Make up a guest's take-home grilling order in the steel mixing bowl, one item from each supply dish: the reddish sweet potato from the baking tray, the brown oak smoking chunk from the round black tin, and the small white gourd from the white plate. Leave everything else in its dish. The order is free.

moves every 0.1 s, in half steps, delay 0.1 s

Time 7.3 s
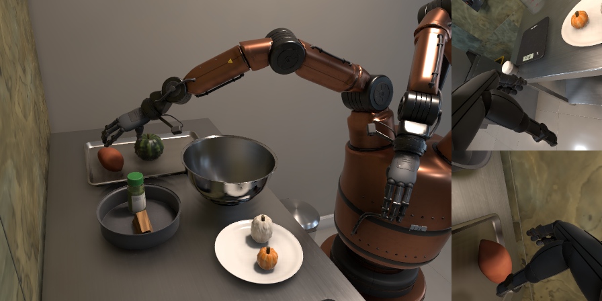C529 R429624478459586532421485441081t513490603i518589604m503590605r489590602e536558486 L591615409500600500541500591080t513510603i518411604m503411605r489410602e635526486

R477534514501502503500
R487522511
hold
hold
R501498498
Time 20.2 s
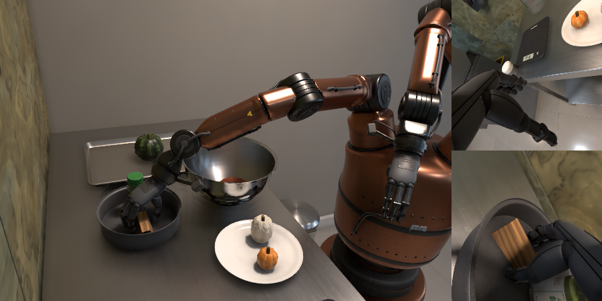C529 R455645418490600500422492438047t513510605i518568605m503570605r490571602e546575458 L592615409500600500541500591080t513510603i518411604m503411605r489410602e635526486

Rt501516498i500490499m500493499
Rt501515497i500490499m500492499r500493500
Rt501513497i500489498m500493499r500494500
Ri499488498m500494499r500494500
Rt501513497i499486497
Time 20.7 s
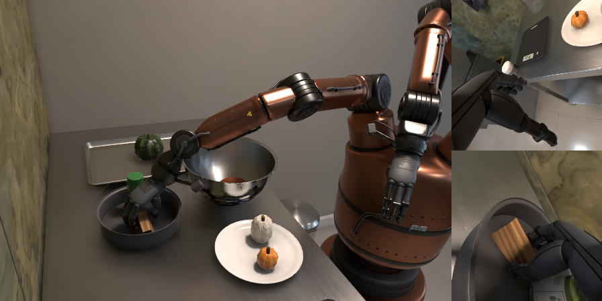C529 R455646418490600500421492439030t513519604i518563605m503561604r490559602e546575458 L592615409500600500541500591080t513510603i518411604m503411605r489410602e635526486

Rm500496500r500497500
Rt501514497
R500496500
R502482501
R502462501i500488498r500497499
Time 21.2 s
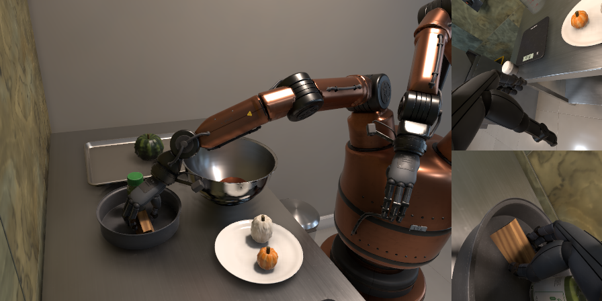C529 R455645418490600500422492438029t513518604i517561605m503559605r490556602e546574458 L591615409500600500541500591080t513510603i518411604m503411605r489410602e635526486

R503438499
R504420500503500499500t501516496i500489498m500495499e512454500
R507404504508498498500e513450501
R511396504511498497500e517452499
R517394510511498497500
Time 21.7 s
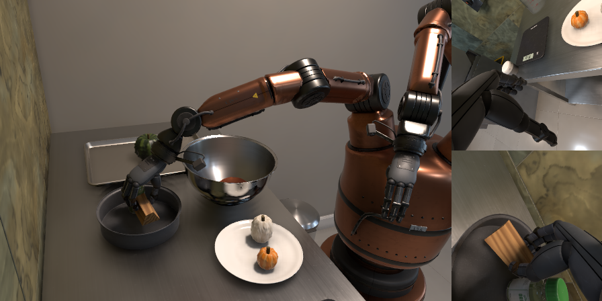C529 R456625419491600504422495438026t513519604i518559605m503557605r490555602e550562458 L591615409500600500541500591080t513510603i518411604m503411605r489410602e635526486

R524398519514496497500
R533406531515496495500
R544418543516496496500
R556434554516496496500
R565450562517494494500
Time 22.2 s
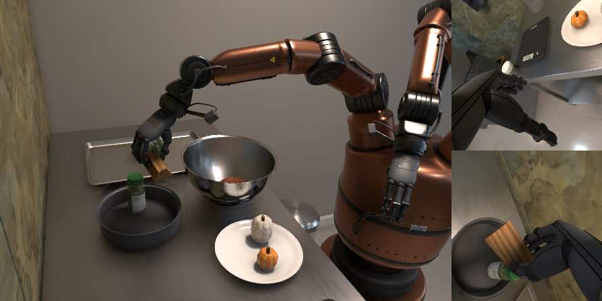C529 R465601427494598516424506435026t513519604i518559605m503557605r490555602e560545458 L591615409500600500541500591080t513510603i518411604m503411605r489410602e635526486

R571466568517494494500
R572478571517496494500e563430519
R572488574519496495500
R574496575516494496500
R575504573516494496500
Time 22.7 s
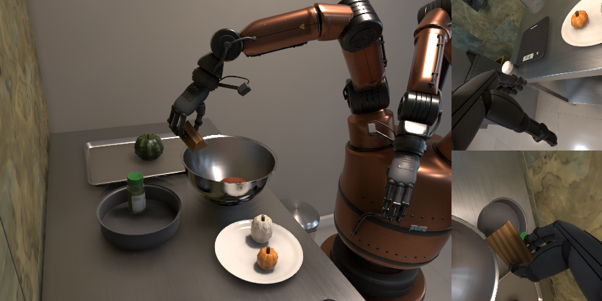C529 R484594447497595532428520434026t513519604i518559605m503557605r490555602e577527463 L591615409500600500541500591080t513510603i518411604m503411605r489410602e635526486

R572510574516496496500e559468507
R572516571516496496500
R568522566514496497500
R557526557511498497500
R542530546509500496500
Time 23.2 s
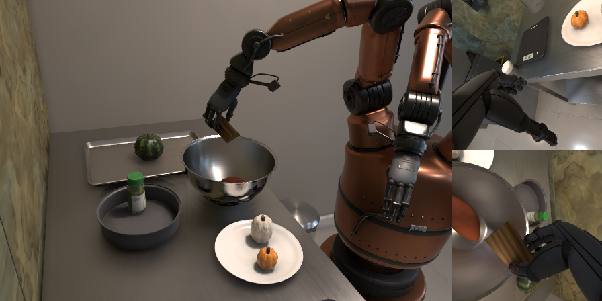C529 R503598466498590543431530434026t513519604i518559605m503557605r490555602e590519467 L592615409500600500541500591080t513510603i518411604m503411605r489410602e635526486

R528530531507500497500e511500493
R519526519e506504490
R509514508e503502495
R503504502
hold
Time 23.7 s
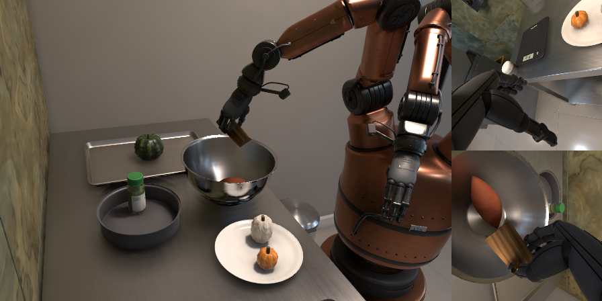C529 R509605472499588547432534435026t513519604i518559605m503557605r490555602e592519466 L592615409500600500540500591080t513510603i518411604m503411605r489410602e635526486

hold
R498520503
R495546504498500499500
R494572506495502497500
R494588506493502496500
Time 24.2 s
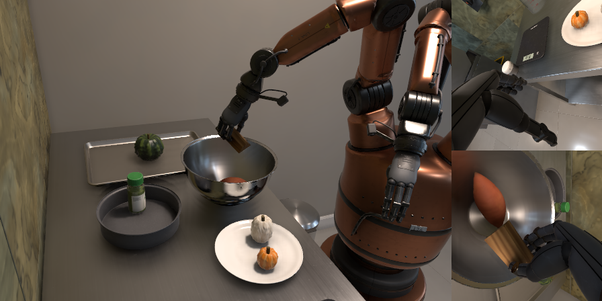C529 R508614473500589545432533435026t513519604i518559605m503557605r490555602e585520467 L592615409500600500541500591080t513510603i518411604m503411605r489410602e636526486

R495592504494502499500e428512531
R498586503496502500500e431514533
R499572502e441518528
R502558501e451518524
R503538499e465512519
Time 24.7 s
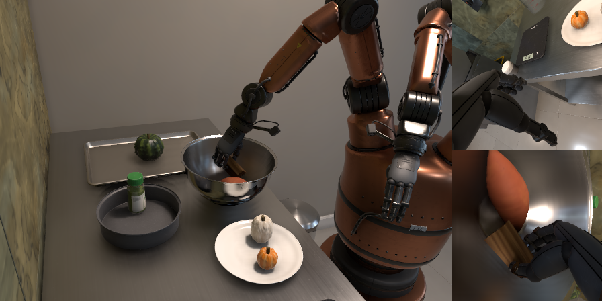C529 R507635474502590543431532435026t513519604i518559605m503557605r490555602e569525474 L591615409500600500541500591080t513510603i518411604m503411605r489410602e636526486

R501522498t501513497i500492498r500499500e477506514
R500510500t500504500i500497500m500499500
Rt500499500i500501500m500501500r500501500
Rt500497500i500503500m500504500r500503500
Rt500496500i500505500m500506500r500505500
